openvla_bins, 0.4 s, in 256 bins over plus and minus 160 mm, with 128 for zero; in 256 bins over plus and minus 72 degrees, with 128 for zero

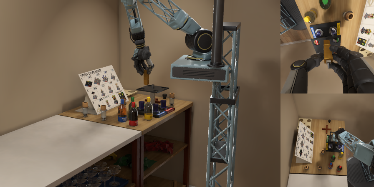R 39 -150 2772, 20 83 52, -73 -22 64, 21, tips 0 -21 175, 30 15 176, 0 24 179, -30 14 176. Base. Camera 827, 1 -97 -24

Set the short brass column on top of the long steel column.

158 115 169 130 121 128 10 128 128 128 128 128 128 128 128 128 128 128 128 128 128 128
